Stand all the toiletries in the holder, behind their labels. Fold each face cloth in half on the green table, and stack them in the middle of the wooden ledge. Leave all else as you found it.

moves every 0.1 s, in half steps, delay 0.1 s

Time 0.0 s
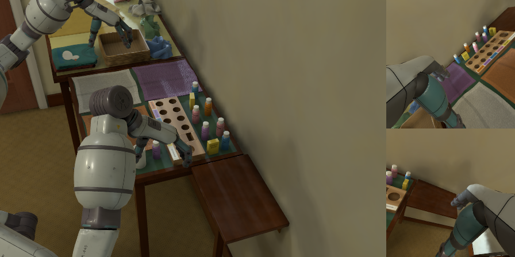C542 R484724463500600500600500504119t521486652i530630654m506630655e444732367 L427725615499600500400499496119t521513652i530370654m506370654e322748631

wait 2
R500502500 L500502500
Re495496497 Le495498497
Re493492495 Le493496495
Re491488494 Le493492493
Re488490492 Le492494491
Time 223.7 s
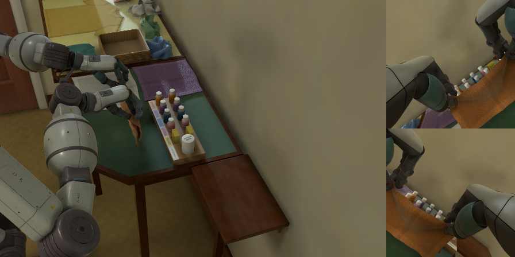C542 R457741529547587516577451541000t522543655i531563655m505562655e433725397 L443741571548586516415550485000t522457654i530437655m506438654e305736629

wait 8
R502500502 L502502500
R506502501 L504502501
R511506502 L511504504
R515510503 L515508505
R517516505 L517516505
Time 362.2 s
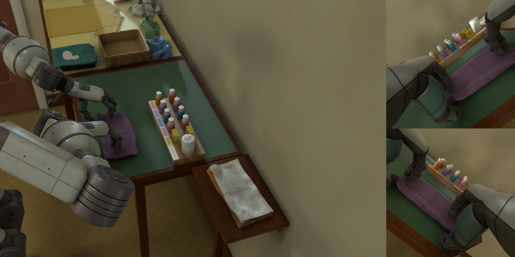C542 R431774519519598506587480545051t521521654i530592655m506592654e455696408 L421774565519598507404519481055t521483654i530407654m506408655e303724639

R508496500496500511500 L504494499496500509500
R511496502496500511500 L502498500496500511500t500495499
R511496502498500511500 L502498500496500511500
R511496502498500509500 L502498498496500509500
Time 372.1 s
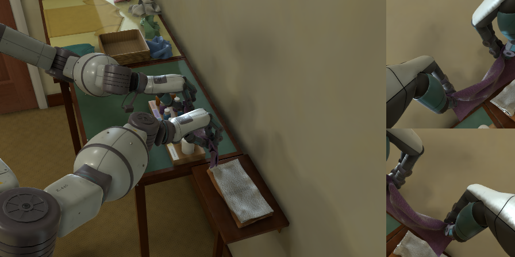C542 R523722479552584518574446540001t521541654i530562655m506564654e433657357 L506722519552584519417554486002t520459654i529436655m505437654e387735592

R579500444 L579500446501502494500e550482442
R580506448501500496500 L578508450e544484443
R578514452501500496500 L577518457501500496500e539484446
R572524464 L573526466501500496500e531488451
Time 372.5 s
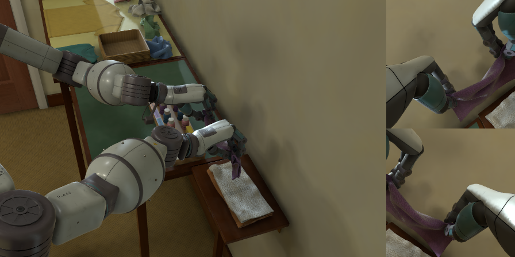C542 R540723467554582518572444540001t521541654i530562655m506564654e431657355 L524723508553582519418556487002t520459654i529436655m505437654e399730577

R568532471501500496500 L568534473e525490459
R561538480 L562540482499500496500e518494464
R555538488501498496500 L555540489e513496471
R546540493 L546544495499500496500e508498476
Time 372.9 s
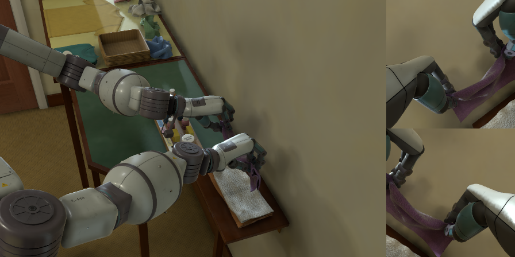C542 R553730463555581519571442540001t521541654i530562655m506564654e435661359 L537730503555581520419558487002t520459654i529436655m505437654e404728568

R538542497 L538544499499500496500e504500481
R535536500502500498500 L533540502e503500485
R530534498 L529538503499500496500e503502485
R525530501502500498500 L525534501e504502487
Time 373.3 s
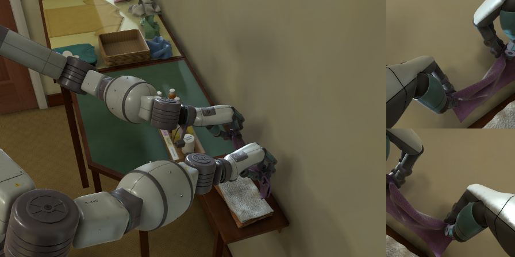C542 R561738462556581520570442540001t521541654i530562655m506564654e438667363 L544738503556580520420559486002t520459654i529436655m505437654e405728564

R520524500 L520526500502500498500
R516520499 L517520503
R512514500500500498500 L513516502
R510510500 L509512502
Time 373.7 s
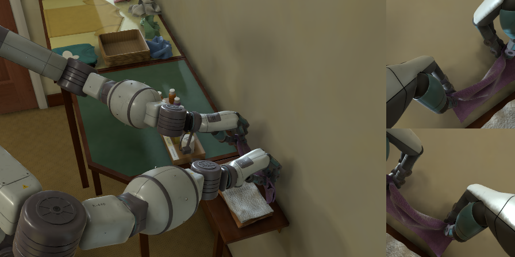C542 R564742462556580520570441540001t521541654i530562655m506564654e440670365 L547742503557580521421560487002t520459654i529436655m505437654e406728562

R506508501 L504508499500500498500
hold
hold
hold
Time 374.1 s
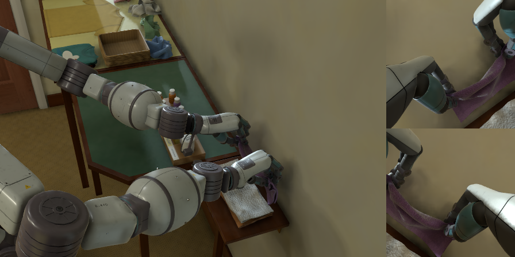C542 R565743462557580520570441540001t521541654i530562655m506564654e440672367 L548743503557579521421560487002t520459654i529436655m505437654e406728562

L500500500
hold
hold
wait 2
R500502500502498498500 L500500500e505492505
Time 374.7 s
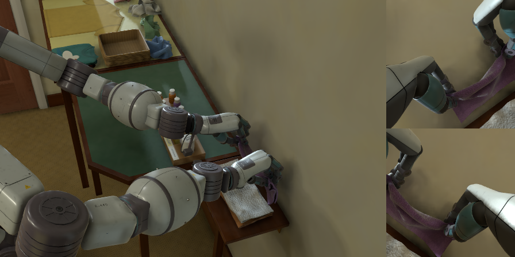C542 R565743462557580520570441540001t521541654i530562655m506564654e440672367 L548743503557579521421560487002t521459654i529436655m505437654e406728562

R500504500 L500504500e508486511
R502510500501498496500 L500506500500498500500e510484512
R504510501501498496500 L500510500e510488508
R504518501503498493500 L500514500e505494503
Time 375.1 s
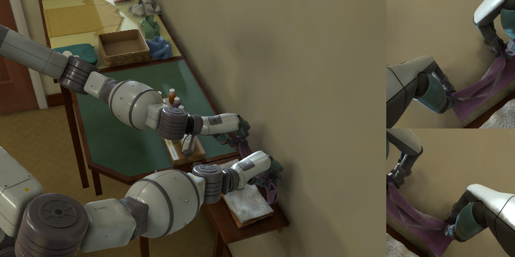C542 R565744462558579522568439541001t521541654i530562655m506564654e440674367 L548744503557579521422560486002t520459654i529436655m505436654e407726563

R506518501504498491500 L500518502498498502500
R506522501504498491500 L500518500
R506522501504498491500 L500518498500498500500
R506518501504498491500 L500516500500498500500
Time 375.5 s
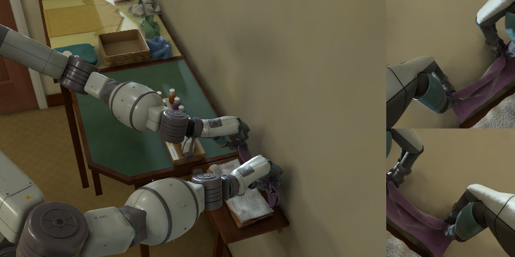C542 R567748463561575524564435540001t521542654i530562655m506564654e438681367 L548748503556580521421559485002t520459654i529436655m505436654e408725563

R504516499502498491500 L500514500500498500500
R502508500 L500508500
R500506500501498496500e498508502 L500504498
Re500502502
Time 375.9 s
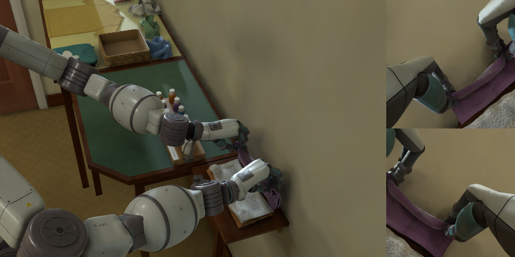C542 R568750463564572526561431540001t521542654i530563655m506564654e437688368 L548750503556580522421559484002t520459654i529436655m505436654e407726562

hold
hold
hold
hold
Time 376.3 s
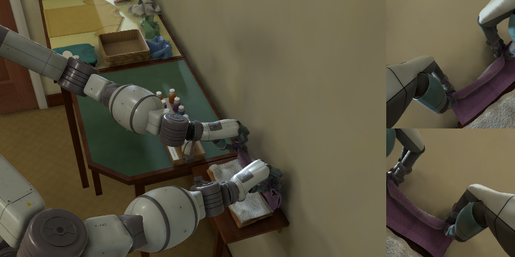C542 R568750463565571527560431540001t521542654i530563655m506564654e437688368 L548750503556580522421560484002t520459654i529436655m505436654e407726561

L500500500
hold
hold
hold
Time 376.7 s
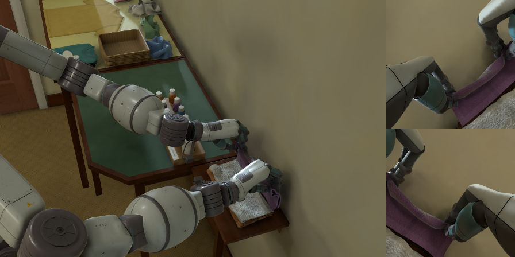C542 R568750463565571527560431540001t521542654i530563655m506564654e437688368 L548750503556580522421560484002t520459654i529436655m505436654e407726561

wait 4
R500502502 L500502500
R500506502500500502500
R500510502 L500506500
R500512500498502502500 L498506500
R498518500498502502500 L496510501
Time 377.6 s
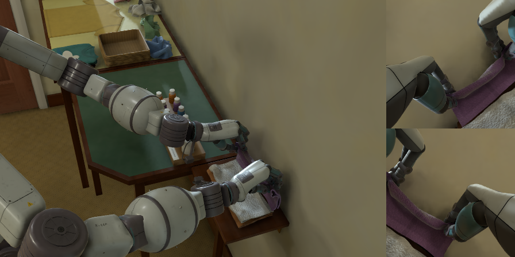C542 R568752463564572527561431540001t521542654i530563655m506564654e437688369 L548751503556580522421560484002t520459654i529436655m505436654e407726561

R496518501499500504500 L496512499
R492520500497500507500 L491516498500500502500
R489514496495500507500 L487516494499500504500
R482512493496500509500 L483514495497500505500
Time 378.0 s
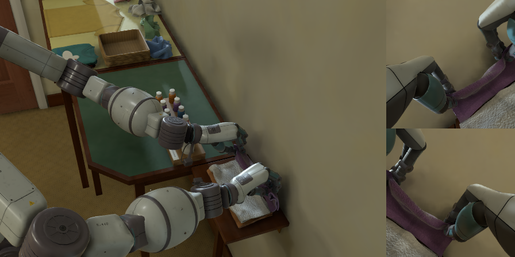C542 R566756463561575525564435541001t521542654i530562655m506564654e437687369 L547754502555581522420558484002t520459654i529436655m505436654e406728561

R480510492496500511500 L480516494497500505500
R480512494496500513500 L480516494497500507500e495506507
R481510496494500513500 L482514493498500509500
R480512494494502513500 L485512497496500511500
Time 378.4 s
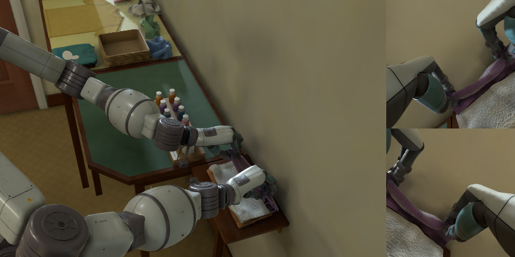C542 R563758461556580523568440542001t521541654i530562655m506564654e438684368 L543757501552583520419555483002t520459654i529436655m505437654e405730562

R482510493494502513500 L485514495496502511500
R482510493495500515500 L485514495496502511500
R481510496493500516500 L485514495496500511500
R483510495493500516500 L487514496494500513500
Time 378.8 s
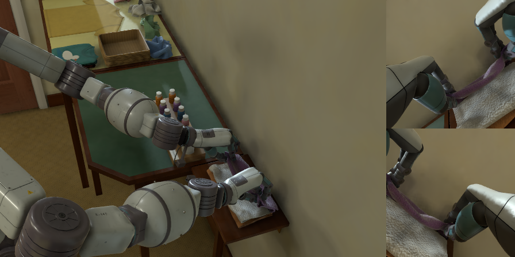C542 R558761460548586519574449544001t521541654i530562655m506564654e440675367 L539760500545588517414548482002t520459654i529437655m505437654e404730562

R483512495493500518500 L487514496495500515500
R483512495493502518500 L489516496495502515500
R483514497493502518500 L487516496493502516500
R485516497492500520500 L487516496493502518500
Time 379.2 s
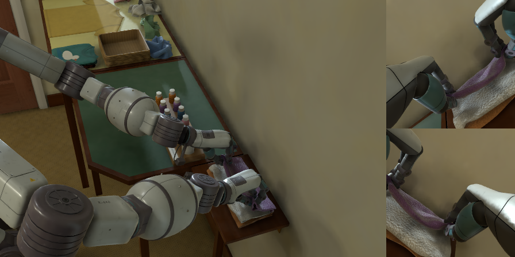C542 R554764459538591515580460545001t521541654i530562655m506564654e443667369 L536764499536592514410538481002t521459654i529437655m505437654e404731562

R489514496490500522500 L489514498494500520500
R491510496492502522500 L493512497494500520500e515482501
R491508498492502520500 L496510499493500516500e518478509
R495506497494502513500 L498504498494502511500e517476513
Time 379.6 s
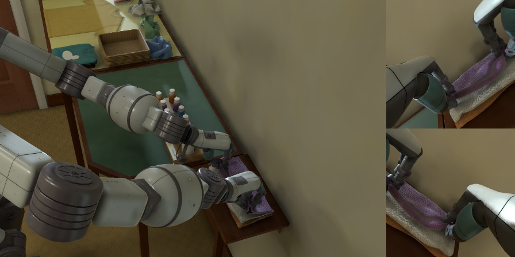C542 R551767457525596510585474546001t521541654i530562655m506563654e448655375 L534766498525596509406526480002t521460654i529437655m505437654e406728562

R498502500496500509500e514474522 L496504499
L498500500499500504500e507488507
hold
hold
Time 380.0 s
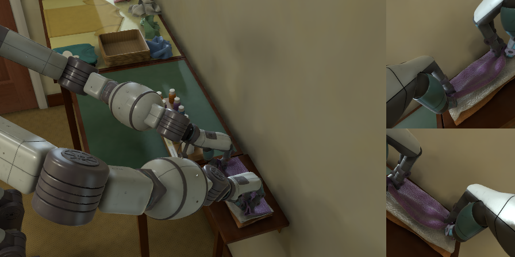C542 R551767457521597508586478547001t521541654i530562655m506563654e450652377 L534767498522597508405523480002t521460654i529437655m505437654e407727563

R500500500
hold
hold
R498500498499500504500t502519494i499490496m500498498 L498500498498500502500t502479494i501510496m501501499
R496500499497500507500t501504498i500509502m500511501e506482511 L496500499497500507500t501494498i501494501m500489501
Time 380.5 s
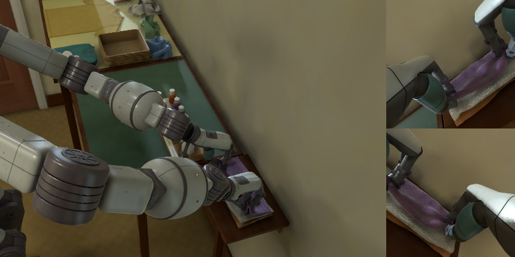C542 R551767457521597508586478547001t521541654i530562655m506563654e450652378 L534767498521597508405522480002t521460654i529437655m505437654e407726563

R496498499497500507500t501487499i500523501m500525501 L496500499498500509500t501512499i501479502m500475502
R495500497497500507500t501482499i499529501m500521501 L496500501497500507500t500517499i500470500m500478501
R495500497497500507500t501480500i499526499m500514500e507478513 L494500499497500507500t501520499i500471497m500479500
R498498498497500507500t500490500i500515498m500510500e507480513 L494498499499500506500t500510499i500484497
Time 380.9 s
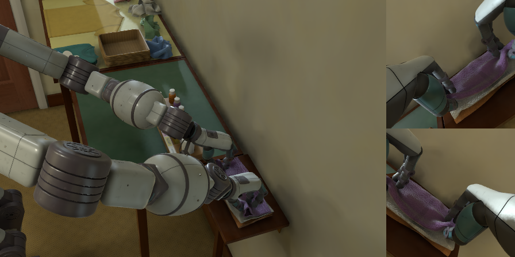C542 R550767457517598507586482547028t521532653i530579656m506583655e451648380 L533767498517598506404518479028t521468654i530422657m506417655e408725563

R495500497497500507500e506486511 L496498499499500506500t500503500i500495500m500494500
R495498497i500501499e503486507 L496498499499500504500i500500501
R495498497499500504500e501484506 L496498499499500504500
R494500499499500504500e503488507 L493500497499500504500
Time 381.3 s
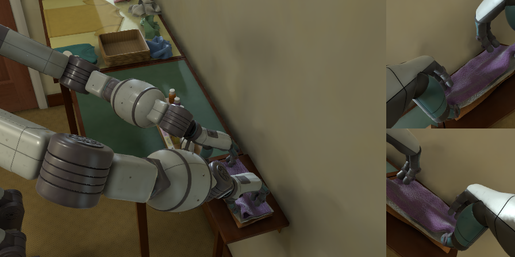C542 R549767456513599505587486547050t521522653i530593654m506593655e452645381 L532767498513599505403514479051t521478653i530406655m506407655e408725563

R496498499499500504500e503492506 L494500499
R493500497499500504500e500492502 L494500499498500502500
R495498497e500494500 L494498499498500502500
R495498497498500502500e500496500 L494498499498500502500
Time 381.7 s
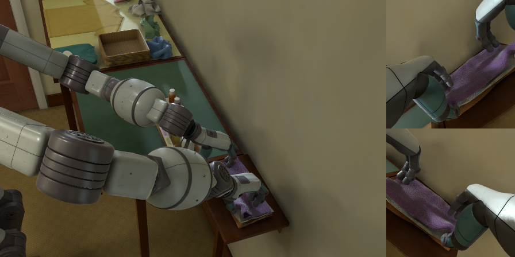C542 R548767455510599504587489547051t521522653i530593654m506593655e452643382 L530767497511599504403511479051t521478653i530406655m506407655e408725563

R493500497e500500498 L494500499498500502500
R495498497498500502500e497502494 L496498499498500502500
R493502495 L493500497
R495500495 L494500499500500502500
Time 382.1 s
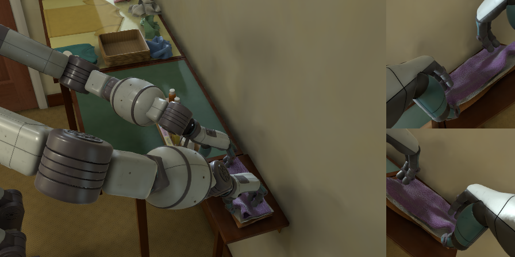C542 R547766455509600503588490547051t521522653i530593654m506593655e452643381 L529766497510599503403510479051t521478653i530406655m506407655e408725563

R495498497e497504493 L494500499
R496498499500500502500e497506493 L494500499
R496500499e494510489
R498498498e494510489 L498498498
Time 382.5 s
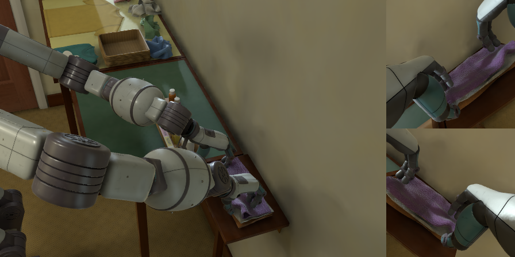C542 R545766454508600503588491547051t521522653i530593654m506593655e451644380 L528766497509600503403509479051t521478653i530406655m506407655e408726564

R498496498e494508489 L498496500
R498496498e494508489 L498494500
R500490500e494506489 L500490502
R500484500e491500487 L502482500
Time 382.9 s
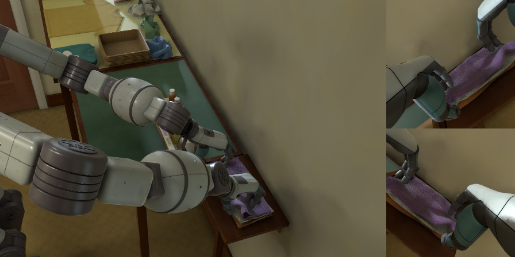C542 R545766454508600503588492547051t521522653i530593654m506593655e449646377 L527766497509600503403509479051t521478653i530406655m506407655e408725564

R498478500e491496487 L500478498
R498472498e489496484 L498472498
R496464499e483496477 L493464497
R491460498e480502471 L491458498
